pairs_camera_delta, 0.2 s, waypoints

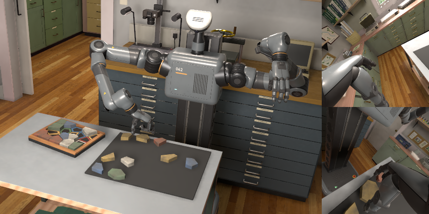R -87 126 1936, -5 90 43, 100 3 6, 56, tips 16 -3 123, 28 95 125, 6 44 75, -13 40 66. L 469 -56 1622, -6 90 42, 1 -42 91, 96, tips 17 13 122, 29 -106 123, 6 -107 125, -18 -107 121. Base. Camera 990, 6 -90 -42

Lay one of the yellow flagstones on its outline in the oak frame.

R: position x=+0 y=+6 z=+2 rotation rx=+0.0 ry=-0.5 rz=-0.2 grip=-7 thumb thumb_x=+0 thumb_y=+6 thumb_z=+0 index index_x=-1 index_y=-4 index_z=+0 middle middle_x=+0 middle_y=+0 middle_z=-1 ring ring_x=+0 ring_y=+0 ring_z=+0 | L: position x=+0 y=+0 z=+0 | base forward=+0 left=+0 turn_left=+0.0
